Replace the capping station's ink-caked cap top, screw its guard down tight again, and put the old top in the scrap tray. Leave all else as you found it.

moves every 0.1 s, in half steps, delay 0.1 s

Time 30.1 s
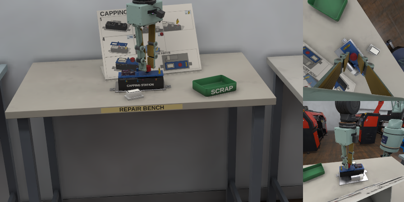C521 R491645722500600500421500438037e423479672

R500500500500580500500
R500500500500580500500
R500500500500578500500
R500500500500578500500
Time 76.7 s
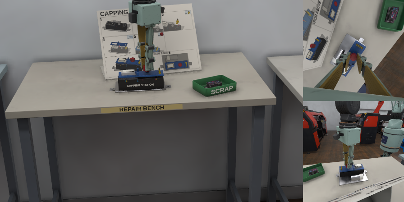C521 R491645723500600500531500405027e423479672

R500502500500580500500
R500502500500580500500
R500502500500580500500
R500502500500580500500
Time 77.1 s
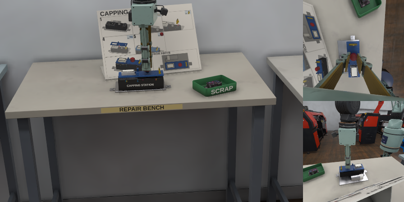C521 R491645722500600500471500404027e423479672

R500502500500580500500
R500502500500580500500
R500502500500578500500
R500502500500580500500
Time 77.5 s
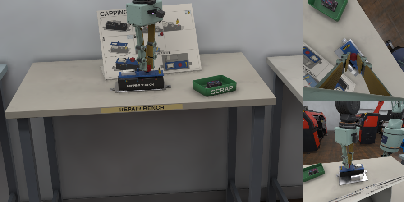C521 R491645722500600499422500438027e423479672

R500502500502580499500
R500502500500580500500
R500502500500580500500
R500502500500580500500
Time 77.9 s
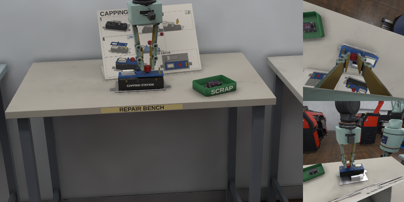C521 R491645722500600500400500494027e423479672

R500502500502580499500
R501502502500580500500
R500502500500578500500
R500502500500574500500
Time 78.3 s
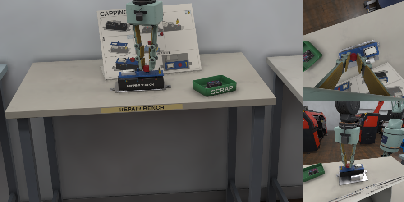C521 R491645723500600500415500552027e423479672

R500502500500546500500
hold
hold
hold
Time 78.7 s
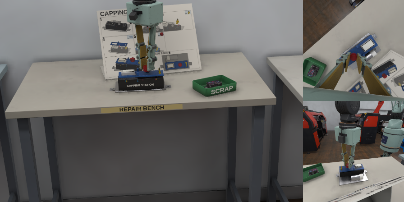C521 R491645723500600500427500568026e423479672

R500502500500498500510
R500502500500492500500
R500502500500464500500
R500500500500434500500
R500498500500422500500
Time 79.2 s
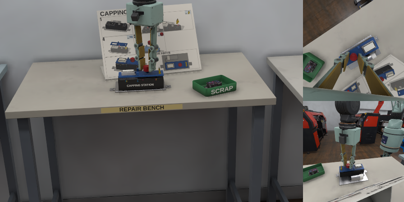C521 R491646722500600500412500547037e423479672

R500500500500420500500
R500500500500420500500
R500500500500420500500
R500498500500422500500
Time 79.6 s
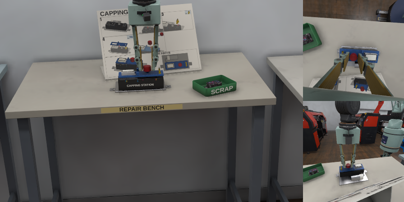C521 R491646722500600500401500488037e423479672

R500500500500420500500
R500500500500420500500
R500500500500422500500
R501500502500422500500
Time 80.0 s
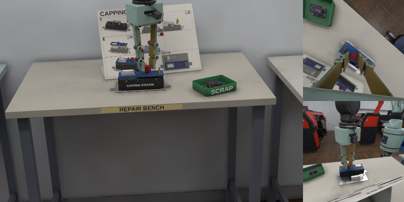C521 R491646722500600500425500434037e423479672

R500500500500420500500
R500500500500420500500
R500500500500420500500
R500500500500420500500
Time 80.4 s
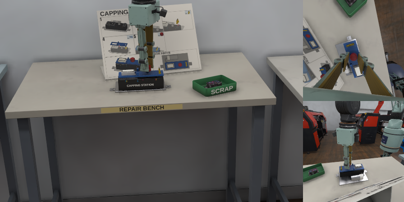C521 R491645723500600500476500403037e423479672

R500500500500422500500
R500500500500422500500
R500500500500420500500
R500500500500420500500
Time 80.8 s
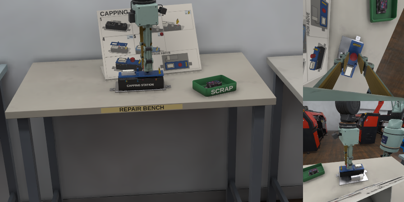C521 R491646723500600500535500406037e423479672

R500500500500420500500
R500500500500422500500
R500500500500420500500
R500500500500420500500
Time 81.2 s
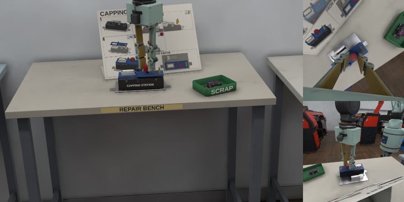C521 R491646723500600500583500444037e423479672

R500500500500420500500
R500500500500422500500
R500500500500422500500
R500500500500420500500
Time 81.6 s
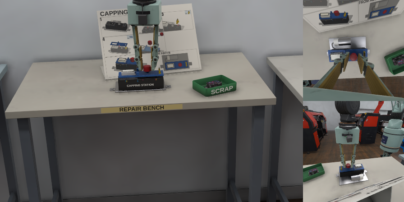C521 R491646723500600500600500500037e423479672

R500500500500420500500
R500500500500420500500
R500500500500420500500
R500500500500420500500
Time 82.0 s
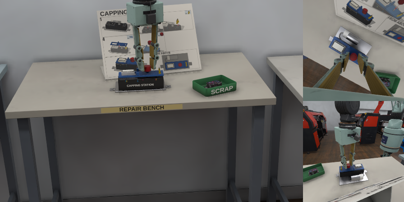C521 R491646723500600500582500558037e423479672

R500500500500422500500
R500500500500422500500
R500500500500420500500
R500500500500420500500
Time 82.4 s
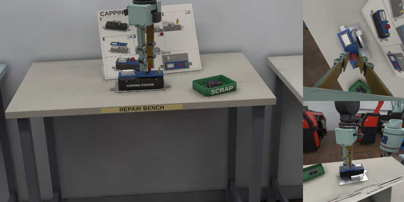C521 R491646723500600500534500594037e423480672

R500500500500422500500
R500500500500422500500
R500500500500420500500
R500498500502426499463
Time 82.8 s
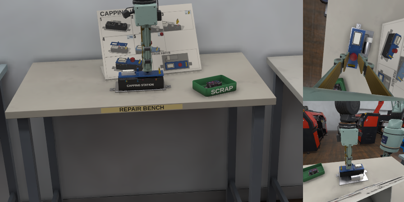C521 R491646723500600500475500597037e423480672

R500500500502456499500
R500500500500492500500
R500500500500534500500
R500500500500566500500
